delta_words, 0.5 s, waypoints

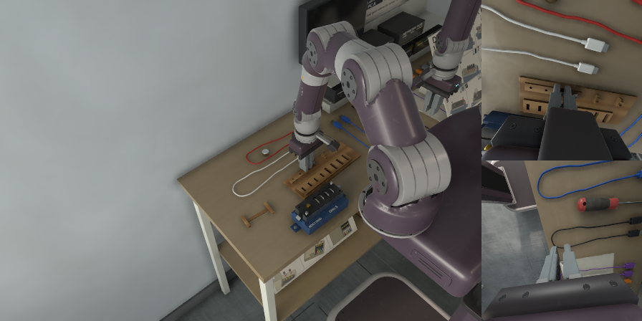R 485 816 921, 0 100 -1, -60 1 80, 12. L 102 912 816, 0 100 0, 78 0 63, 8. Base. Camera 940, -8 73 68, 99 11 0

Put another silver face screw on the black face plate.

R right 0 tipaway 1 L right 10 up 50 near 10 tipaway 0 close 1 B501500500
